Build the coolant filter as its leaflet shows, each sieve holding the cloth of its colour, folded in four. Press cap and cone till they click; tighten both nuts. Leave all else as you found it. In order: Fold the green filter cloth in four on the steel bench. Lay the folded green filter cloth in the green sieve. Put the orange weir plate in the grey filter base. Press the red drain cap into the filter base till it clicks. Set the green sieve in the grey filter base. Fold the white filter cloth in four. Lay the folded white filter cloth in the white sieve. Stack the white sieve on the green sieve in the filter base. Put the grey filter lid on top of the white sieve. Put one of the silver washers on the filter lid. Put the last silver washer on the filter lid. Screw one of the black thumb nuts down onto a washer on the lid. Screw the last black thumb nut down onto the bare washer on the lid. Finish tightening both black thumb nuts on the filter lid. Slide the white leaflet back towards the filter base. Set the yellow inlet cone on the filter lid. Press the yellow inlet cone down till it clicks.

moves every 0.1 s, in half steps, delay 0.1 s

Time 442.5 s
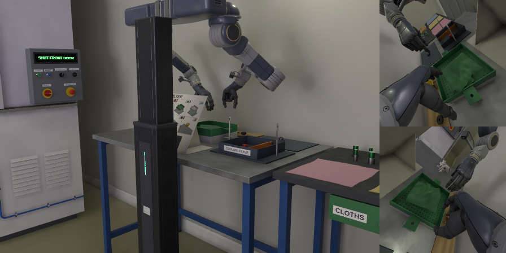C510 R553554726500600499432501573038t515511625i516585626m506543584r490539571l479539560e587514634 L516562765500600500432500573096t516512623i521394624m504394626r487393622l473398604e447464757

Rt500481497i505515498m499556534r497559544l493552544
Ri503510497m500544512r498558521l491561525
Ri501504499m500521501r501534503l495548501
Rm500508499r501515498l499520494
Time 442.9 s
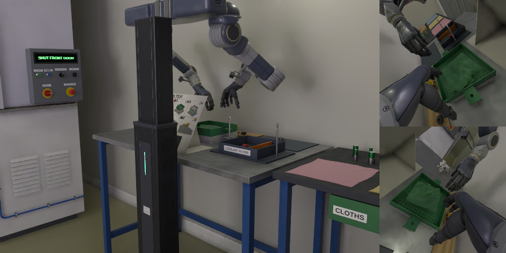C510 R553554726500600499432501573096t515489623i521603625m504598626r487592623l473582610e587514634 L516562765500600500432500573096t516512623i521394624m504394626r487393622l473398603e447464757

Rl500509495
Rl500505497
Rt500504502i500498501m500499500r500498500l500499501 Lt500499500i500504501m500502499r500502500l499502501
R500504497t500515502i500490501m500490500r500489500l500490505 L500502497t499491501i500513501m500510499r500510500l500509504
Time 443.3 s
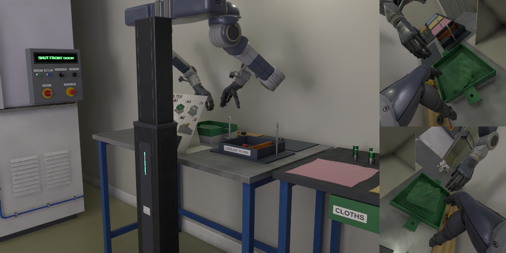C510 R553554726500600499432501573096t515488623i521606624m504606625r488607621l472602604e587514634 L516562765500600500432500573096t516512623i521394624m504394626r487393622l473398604e447464757

R500510497t500516501i500489501m500488500r500487500 L500508497t499485501i500515501m500511500r500512500l500511505e502516501
R500514497502498501500t500512500i500487500m500489500r500488500l500491504 L500510497t500485501i500512500m500513500r500511500l500512503e499526502
R500516497i500489500m500488500r500487500l500490502 L501510498t500487500i500511500m500513500r500511500l499513501e497524500
R501516498i500488500m500488500r500487500l500486501 L501510498t500487500i500512500m500512500r500511500l500511500
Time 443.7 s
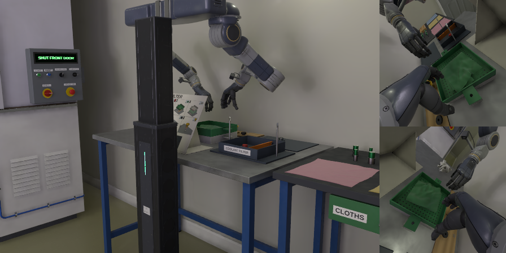C510 R553557726500600500432500573074t515504627i521592625m504594625r488593621l472591609e586516633 L516564765500600500432500573073t515497624i521410625m504407625r487406622l473413610e446468757

R501516498t500501498i500488500m500488500r500488500 L501510498t500487500i500512500m500512500r500511500l500511500
R500516497t500509500i500488500m500488500r500488500l500491499 L501510496t500488500i500512500m500512500r500512500l500504500
R500516497t500512500i500488500m500488500r500488500l500497500 L500510497t500490500i500511500m500512500r500512500l500504500
R501516498t500511500i500493500m500489500r500495500l500495500 L501510498t500492500i500505500m500510500r500512500l500504500
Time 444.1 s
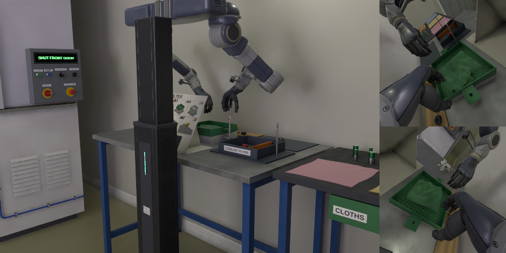C510 R553560726500600500432500573058t515506624i521579625m504580626r488579621l472577609e585517633 L516566765500600500432500573047t515484624i521424626m504421625r487419622l473425609e447470757

R501516498t500510500i500495500m500494500r500495500 L501510498t500498500i500504500m500505500r500506500
R500514497t500503500i500499500m500499500 L500510497t500497500m500503500r500504500
R500514497t501513498i500491499m500496499 L500510497t500495499i500505499
R500516497t500504500i500498500m500499500 L500508497t500499500i500501500
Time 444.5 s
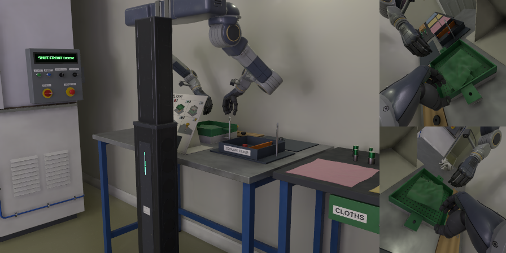C510 R553564726500600500432500573037t515519625i521571625m504570626r488571621l472572609e584518633 L516569766500600500432500573032t515478624i521431626m504430625r487429622l473429609e447472757

R501516498t500503500i500498500 L500508497t500499500
R501514498t500500501i500503500 L501510498
R500514497 L503510497i500499500
R500516497t500501500 L501510496
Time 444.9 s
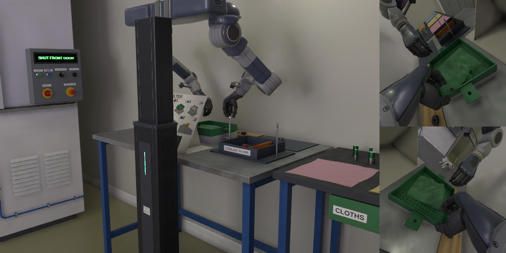C510 R554568727500600500431500573030t515524624i521568625m504569625r488570621l472572609e583519633 L516571766500600500432500573029t515475624i521432625m504431625r487430622l473429609e448474757

R501516498 L500510497500498500500
R501514498 L500510497
R501514498 L501510498
R500516497500498500500 L501510498
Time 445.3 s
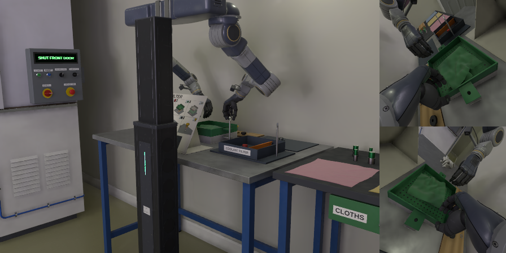C510 R554571727500600500432500573029t515525624i521569625m504569626r488570621l472572609e582520633 L516574766500600500431500572029t515475624i521431625m504431625r487430622l473429609e449476757

R500516497 L500508497
R500516497 L500508497
R501514498 L501510498
R501514498e502496504 L501510498
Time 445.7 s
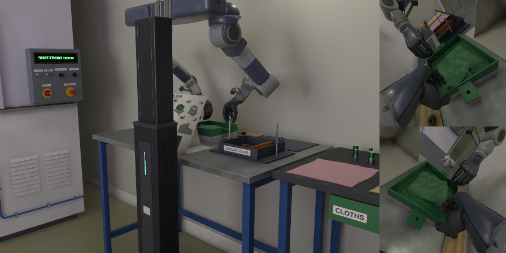C510 R554575727499600500431500572029t515525624i521569625m504569626r488570621l472572609e581521633 L516576766500600500431500572029t515475624i521431625m504431625r487430622l473429609e449478757

R501516498 L500510497
R503516497 L500512497
R500518497 L500516497
R500518497 L501518496
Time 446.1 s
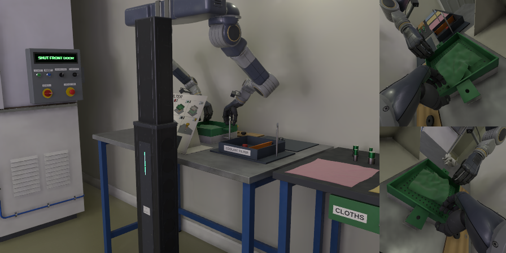C510 R554579727500600500431500572029t515525624i521569625m504569626r488570621l472572609e580521634 L517579766500600500431500572029t515475624i521431625m504431625r487430622l473429609e450480757

R498518496 L501518496
R498518496 L500516497
R500518497 L500516497
R500512497 L498512499
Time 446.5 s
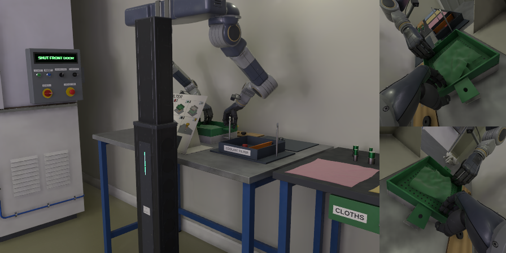C510 R554583727500600500431500572029t515525624i521569625m504569626r488570621l472572609e579522634 L517583766500600500431500572029t515475624i521431625m504431625r487430622l473429609e452483756

hold
hold
hold
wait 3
R501496496
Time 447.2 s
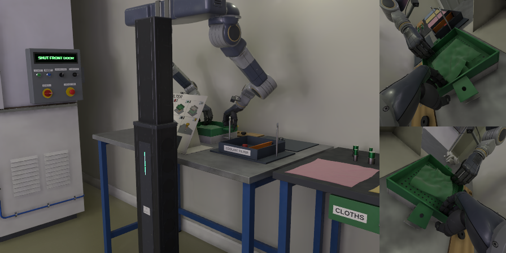C510 R554585727500600500431500572029t515525624i521569625m504569626r488570621l472572609e578523634 L517585766500600500431500572029t515475624i521431625m504431625r487430622l473429609e452485756

hold
R500498497
hold
Rt500505500i500496500m500495500r500495500l500495500 Lt500495500i500505500m500505500r500506500l500505500
R498500499 L501498496
R497500500t500505500i500496500m500494500l501495500 Li500505500m500505500r500506500l500505500
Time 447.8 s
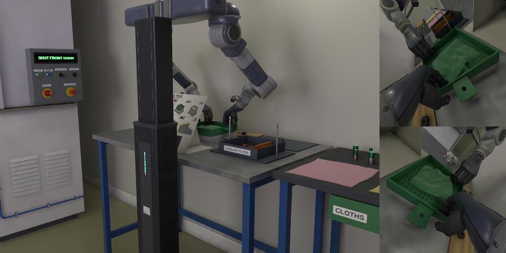C510 R554585727500600500431500572028t515526624i521568625m504568626r488569621l472571609e578523634 L517585766500600500431500572027t515474624i521432625m504432625r487431622l472430609e452485756

Rt500504500i500496500m500494500r500495500l501494500 L501498496t500496500i500505500m500505500r500506500l500505500
Rt500504500i500496500m500494500l500494500 Lt500496500i500505500m500505500r500506500l500506500
Rt500504500i500496500m500494500r500495500l500495500 Lt500496500i500505500m500505500r500506500l500506500
Rt500504500i500496500m500494500r500495500l500494500 Lt500496500i500505500m500505500r500506500l500506500
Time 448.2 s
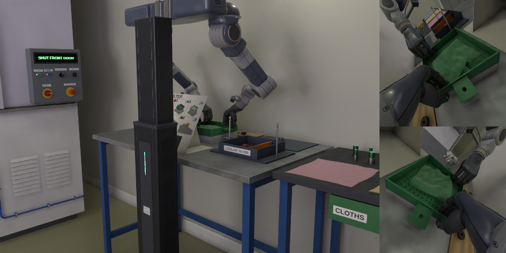C510 R554585728500600500431500572014t515532624i521562625m504560626r488562622l472562609e578523635 L517585766500600500431500572013t515468624i521440625m504439625r487441622l472438610e452485756

Rt500504500i500496500m500494500r500495500l500494500 Lt500496500i500505500m500505500r500506500l500506500
Rt500505500i500496500m500494499r500495500l500494500 Lt500496500i500505500m500505500r500506499l500506500
Rt500505500i500496500m500495499r500495500l500495500 Lt500495500i500506500m500505500r500506499l500506500
Rt499505500i500496500m500499499r500495500 Lt500495500i500506500m500505500r500501499l501506500
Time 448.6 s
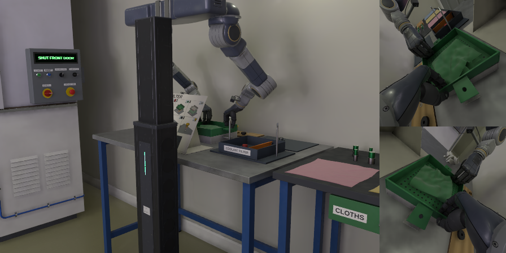C510 R554585728500600500431500572004t515537625i521557625m504554626r488556622l472556610e578523635 L517585766500600500431500572003t515463624i521445626m504445625r487447622l472445610e452485756

Rt500500499i500495500 Lt499500500i500503500m500505500l501505500
Ri500495500r499500500 Lt501487495i499507497m500503498r501503499l501502499
Rt501514496i500495498m500496498r500498499l501497500 Lt503470486i498515492m500506495r501504498l501503499
Rt503531487i499488494m500491496r500496498 Lt506457475i498523488m501510493r501505498l501503499
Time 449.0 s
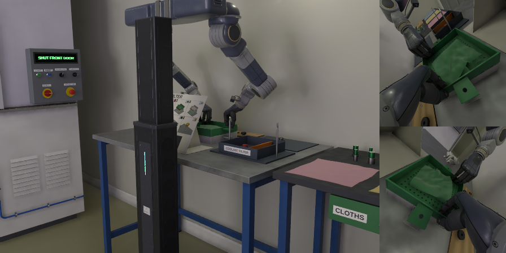C510 R554585728500600500431500572002t515537624i521553626m504554625r487554622l472553610e578523635 L517585766500600500431500573000t515463625i521448626m504448626r487448622l472449610e452485756

Rt506544476i498481489m501488494r501494497 Lt507457474i498524487m501511493r501506497l501503499
Rt506544473i498479488m501487493r501493497l501496498 Lt507458474l502504498
Rl501495498
hold
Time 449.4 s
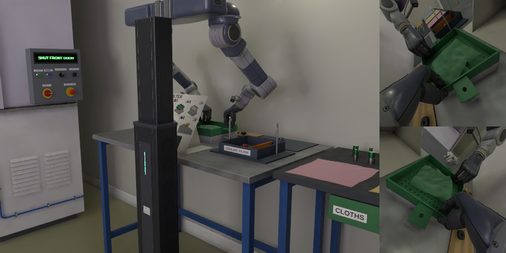C510 R554585728500600500431500572000t516540624i522553625m506553625r487553622l472553610e578523635 L517585766500600500432500573000t515461624i521448625m505448625r487448621l472449610e452485756

R500496497t506542474m499487493 L500494497
R500492497l502496499 L500492497
R500488497 L500488497
R501488496 L500486497
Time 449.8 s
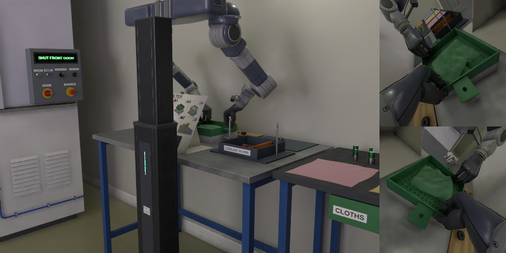C510 R554584728500600500430500571000t515540624i522553625m502553625r487553622l472552610e579522635 L517584766500600500432500573000t516461624i521449625m505448624r487448621l472449609e452484756

R500482497 L500482497
R500474497 L500474497
R501470496 L498470496500496500500
R501468496 L498468496
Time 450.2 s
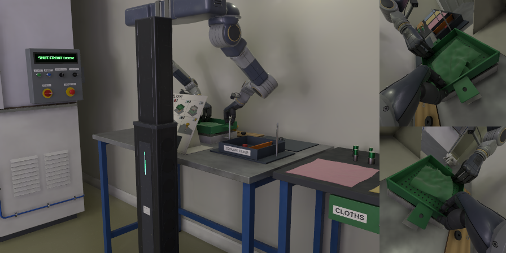C510 R554580727500600500430500571000t515540624i522553625m501553625r487553622l472552610e580522634 L517580766500600500431500573000t516461624i521449625m505448625r487448621l472449609e450480757

R500468497500504500500 L500468497
R500470497 L501470498
R501480496 L500480497
R501490498
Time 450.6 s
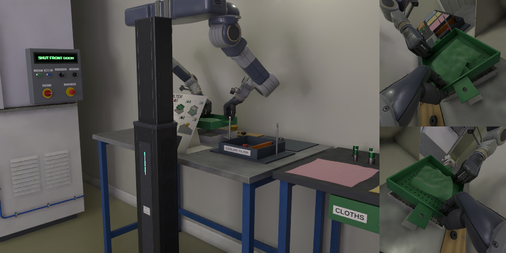C510 R554574727500600500430500572000t515540624i522553625m501553625r487553622l472552610e581521634 L517574766500600500431500573000t516461624i521449625m505448624r487448621l472449609e449477757

hold
R500498497
L498496496
R506482489 L505482491
R514462483t506542474m504486493r502493497l501496498e519488490 L514462486m499510495
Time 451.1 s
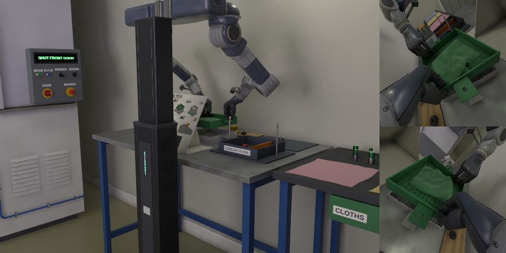C510 R554574728500600500430500572000t515540624i522553625m501553625r487553622l472552610e581520634 L517574766500600500431500573000t516461624i521449625m505448624r487448621l472449609e449476757

R521452481 L519450482499498502500
R522450479499504502500 L521448481
R519450480 L521448481
R519450480 L519448482
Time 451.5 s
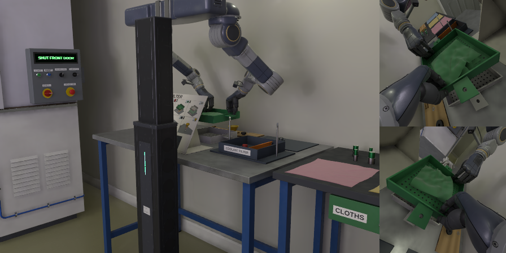C510 R557565724500600500431500572000t515540624i522552624m501552625r488553622l472552610e585518631 L521565763499600500432500573000t515461624i521449625m503448625r487448621l472449609e449469757

R527458470 L526458472
R537472455499504502500 L535472457t506457474i497525487m502512494r501505498l501503499
R544480446e514500454 L543480447499498502500
R547482443t505542474m504485492e515498453 L545482444
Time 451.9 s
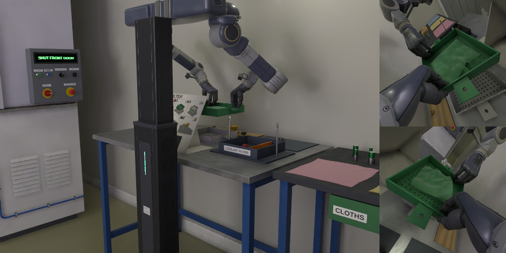C510 R563556718500600499431501572000t515540624i522552624m501553625r488553622l472552610e588517626 L527556757499600500432500573000t515461624i521449625m502448625r487448621l472449609e452462757

R547482445 L545482444497498500500
R544482446499502502500 L543482447
R543482447 L543480447
R544482446499504502500 L543482447499498502500
